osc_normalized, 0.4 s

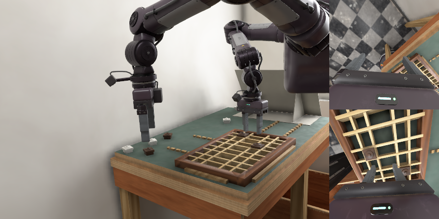R 254 -86 106, 0 0 -100, 89 -46 0, 49. L 477 374 236, 0 0 -100, 31 -95 0, 110. Base. Camera 128 1055 462, 39 -89 -22, -92 -38 -8

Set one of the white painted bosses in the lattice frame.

[0.250, -0.520, 0.049, 0.007, 0.002, -0.308, 0.11, 0.001, -0.002, 0.001, 0.000, 0.000, 0.000, -1.00, 0.000, 0.000, 0.000]
